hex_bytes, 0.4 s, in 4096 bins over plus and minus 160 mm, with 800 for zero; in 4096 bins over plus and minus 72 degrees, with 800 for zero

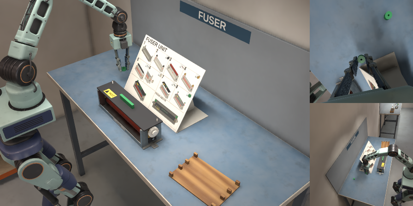R -180 923 1517, 1 100 1, 90 -1 43, 26. Base. Camera 1013, -1 61 79, 100 2 0

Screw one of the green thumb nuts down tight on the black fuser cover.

6636BD6608057FF64FDFA800800800
